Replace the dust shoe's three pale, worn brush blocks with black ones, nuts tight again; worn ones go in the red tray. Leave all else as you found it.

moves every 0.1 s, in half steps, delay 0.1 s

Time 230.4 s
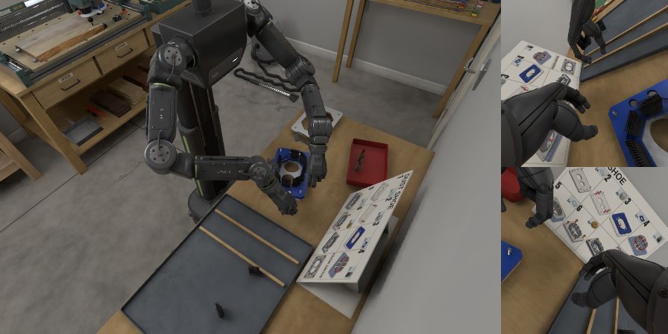C551 R519727390500600500585500448031t512518605i519561606m505561605r492534555l482533550e425666401 L545727420500600500509500600030t513482605i520439605m506439605r491467556l482468550e540675517

hold
hold
hold
B500496500
B500490500
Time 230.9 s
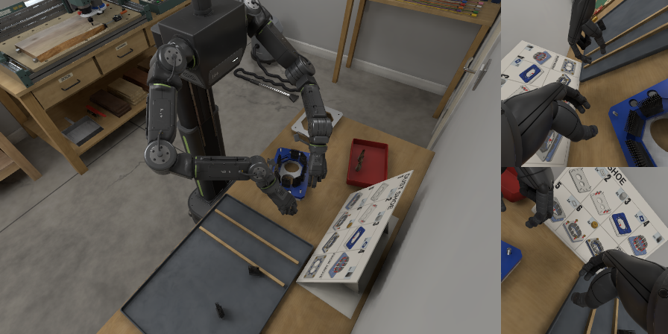C551 R519727390500600500585500448031t512518605i519561606m505561605r492534555l482533550e424667400 L545727420500600500509500600030t513482605i520439605m506439605r491467556l482468550e539675516

B501481500
B501473500
B501465500
B501458500
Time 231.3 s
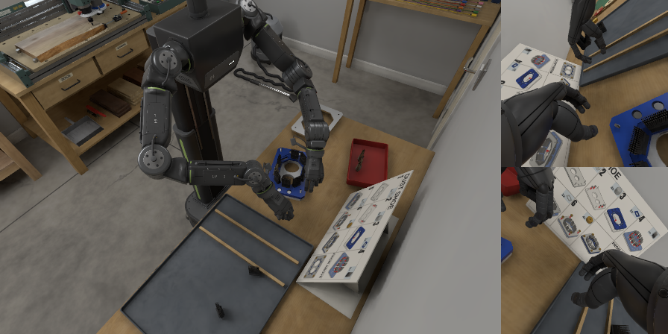C551 R513727382500600500585500448031t512518605i519561606m505561605r492534555l482533550e418667392 L540727412500600500509500600030t513482605i520439605m506439605r491467556l482468550e534675508

B501451500
B501446500
B501442501
B502439501
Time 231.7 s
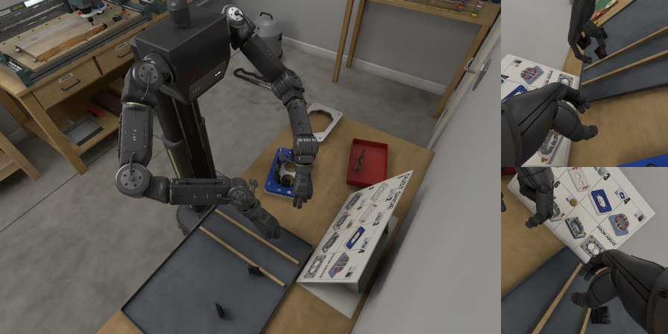C551 R500727364500600500585500448031t512518605i519561606m505561605r492534555l482533550e406667374 L527727394500600500509500600030t513482605i520439605m506439605r491467556l482468550e521675490

B502437500
B502436500
B501436500
B501438500
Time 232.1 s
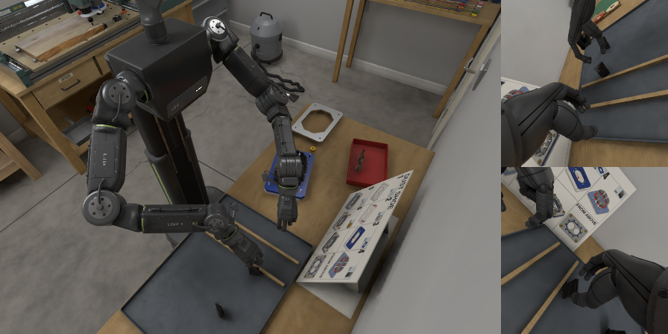C551 R485727341500600500585500448031t512518605i519561606m505561605r492534555l482533550e391667352 L512727372500600500509500600030t513482605i520439605m506439605r491467556l482468550e506675468

B501441500
B502444500
B501448500
B501454500
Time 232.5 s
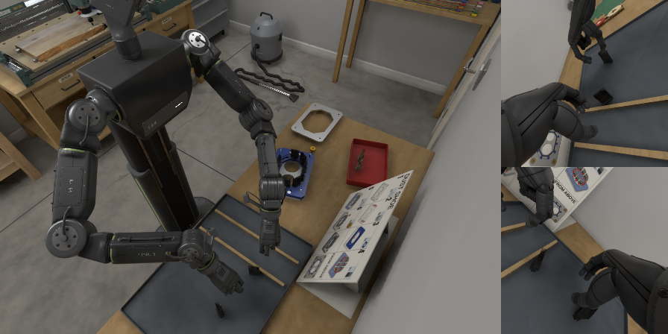C551 R472727322500600500585500448031t512518605i519561606m505561605r492534555l482533550e378667333 L498727352500600501509499600030t513482605i520439605m506439605r491467556l482468550e493675449

B501461500
B501468500
B501475500
B500484500
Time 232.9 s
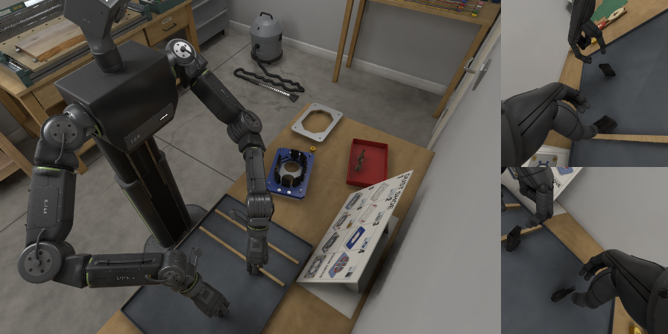C551 R464727310500600500585500448031t512518605i519561606m505561605r492534555l482533550e370667321 L490727341500600501509499600030t513482605i520439605m506439605r491467556l482468550e485675438

B500493500
hold
hold
hold
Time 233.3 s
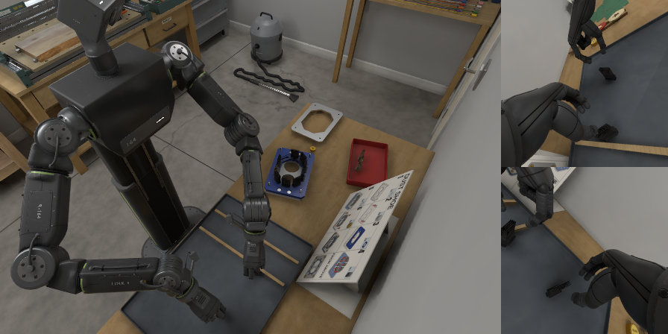C551 R463727309500600500585500448031t512518605i519561606m505561605r492534555l482533550e369667320 L490727340500600500509500600030t513482605i520439605m506439605r491467556l482468550e484675436

hold
hold
hold
hold
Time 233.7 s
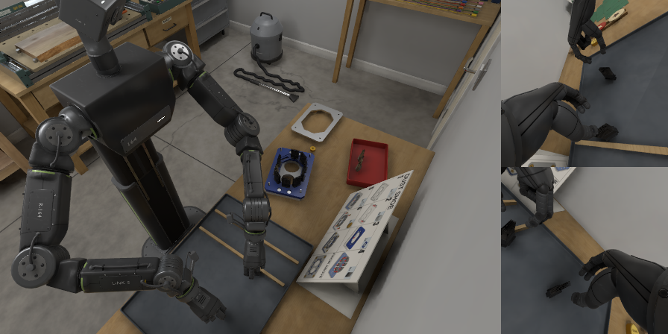C551 R463727309500600500585500448031t512518605i519561606m505561605r492534555l482533550e369667320 L489727339500600501509499600030t513482605i520439605m506439605r491467556l482468550e483675436

hold
hold
hold
hold
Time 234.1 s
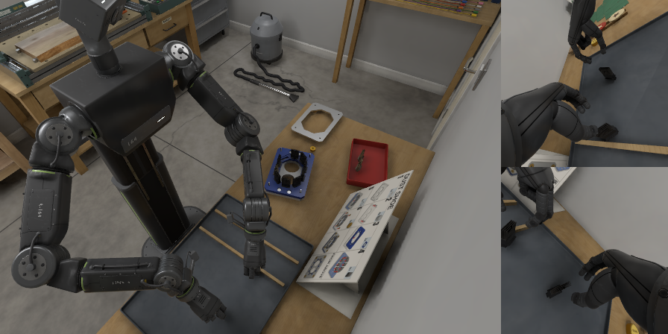C551 R463727309500600500585500448031t512518605i519561606m505561605r492534555l482533550e369667320 L489727339500600500509500600030t513482605i520439605m506439605r491467556l482468550e484675436

R500500504500490500500 L500500504
R500502506500478500500 L500504506
R502504506500462500500 L502506510
R502506508500446500500 L502508510
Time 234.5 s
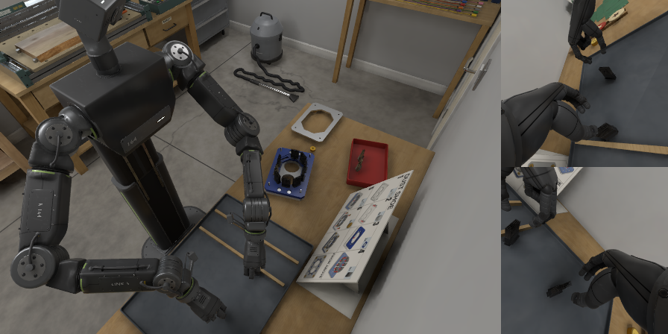C551 R463728309500600500590500456031t512518605i519561606m505561605r492534555l482533550e368666319 L490728340500600500509500600030t513482605i520439605m506439605r491467556l482468550e484675436

R504510510500430500500 L502510510
R502512510500420500500 L502510510
R504512508500414498500 L502510512
R504510508500414498500 L502510512
